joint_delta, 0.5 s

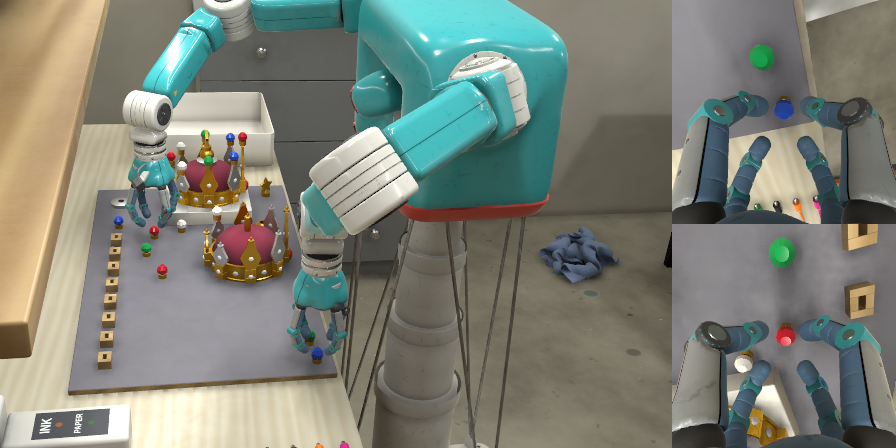R joints 79 39 -98 79 -88 61 -65, 504 -184 56, -1 1 -100, 50 -87 -2, 38, tips 0 -26 123, 26 0 123, 0 26 123, -26 0 123. L joints 74 64 -111 136 -125 59 -53, 261 257 53, 0 0 -100, -87 -50 0, 39, tips 0 26 123, 26 0 123, 0 -26 123, -26 0 123. Torso joints 471. Base. Camera 485 1355 819, -19 -87 -45, -98 19 5

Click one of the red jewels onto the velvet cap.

R484487497477492488492490t500505500i496500500m500495500r504500500 L500500500500500500500501t500500500i501500499m500500500r500500500 B500500500
